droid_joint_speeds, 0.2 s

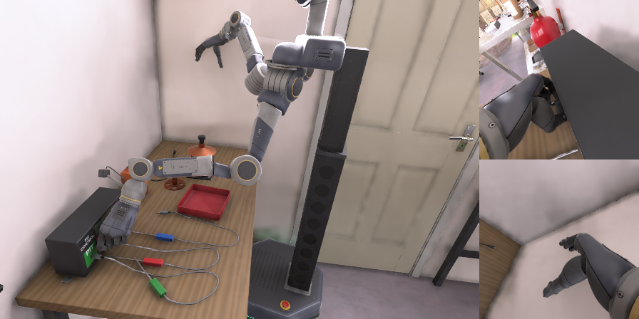R joints -65 88 49 106 103 85 131, 497 -139 463, 20 -30 -93, 98 12 17, 96, tips 15 -12 123, 21 106 124, 4 106 125, -13 107 122, -28 104 102. L joints 68 39 -50 58 -6 -66 87, 452 633 32, 24 4 -97, 18 -98 1, 5, tips 18 -34 106, 19 -62 107, 7 -45 63, -10 -43 56, -22 -42 51. Torso joints 674. Base. Camera -54 1082 629, 26 -86 -45, -94 -32 7

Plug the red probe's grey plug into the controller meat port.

[0.00, 0.00, 0.00, 0.00, 0.00, 0.00, 0.00, 0.00, 0.000, 0.000, 0.000, 0.000, 0.000, 0.000, 0.000, 0.000, 0.000, 0.000, 0.000, 0.000, 0.000, 0.000, 0.000, 0.01, -0.01, 0.00, 0.02, 0.00, -0.01, -0.01, 0.93, 0.000, 0.012, 0.001, -0.003, -0.007, 0.000, 0.000, 0.000, 0.023, 0.001, 0.009, 0.022, -0.003, 0.001, 0.008, 0.000, -0.001, -0.001, 0.00]
